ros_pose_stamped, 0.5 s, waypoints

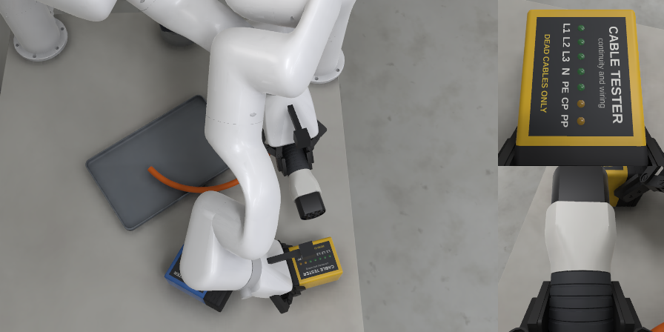R 363 290 104, 63 24 -74, 35 -94 0, 44. L 569 295 47, -21 55 -81, 94 35 0, 75. Camera 816 247 1134, -39 -4 -92, -9 100 0
right_pose: {position: {x: 0.3628, y: 0.2896, z: 0.1043}, orientation: {x: -0.917, y: -0.168, z: -0.355, w: 0.064}}
right_gripper: {position: 0.0440}
left_pose: {position: {x: 0.5694, y: 0.2948, z: 0.0470}, orientation: {x: -0.541, y: -0.782, z: -0.175, w: 0.255}}
left_gripper: {position: 0.0746}

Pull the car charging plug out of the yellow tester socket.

right_pose: {position: {x: 0.3625, y: 0.2896, z: 0.1056}, orientation: {x: -0.917, y: -0.168, z: -0.356, w: 0.063}}
right_gripper: {position: 0.0343}
left_pose: {position: {x: 0.5692, y: 0.2935, z: 0.0438}, orientation: {x: -0.543, y: -0.782, z: -0.171, w: 0.252}}
left_gripper: {position: 0.0890}
